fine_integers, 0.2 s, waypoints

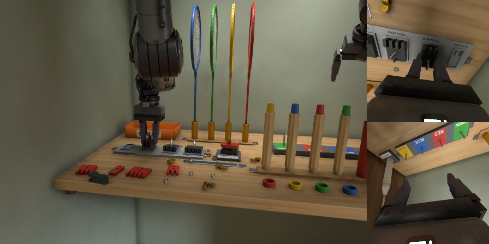R 461 -255 268, 57 -8 -82, 16 99 2, 94. L 443 365 41, 1 2 -100, 0 100 2, 32. Base. Camera -450 80 318, 96 18 -22, 19 -98 1
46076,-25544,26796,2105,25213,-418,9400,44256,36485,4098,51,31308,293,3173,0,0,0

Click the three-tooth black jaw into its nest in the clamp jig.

46036,-25566,26788,2104,25215,-421,9400,44329,36469,4022,57,30817,1429,0,6,3,0
